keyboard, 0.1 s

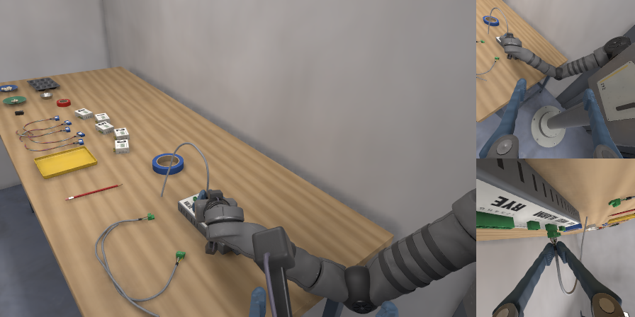R -54 590 785, -22 38 90, -97 -4 -22, 5. L 108 330 239, 36 53 76, 93 -23 -28, 124. Camera 680, 3 51 86, 100 -6 0

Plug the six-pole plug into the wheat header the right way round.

R> f1 w1 x4
